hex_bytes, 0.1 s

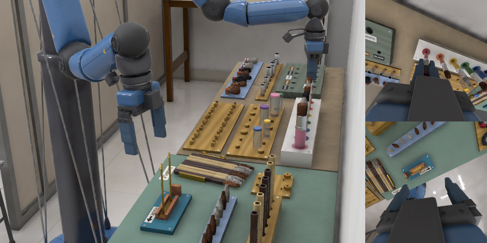R -92 504 1087, 10 99 -7, -56 0 -83, 94. L 412 575 1717, 0 100 0, -11 0 -99, 15. Base. Camera 704, -1 39 92, 100 2 0

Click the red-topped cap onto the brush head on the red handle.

80080080080080080000080380081B800800800AD7800800800
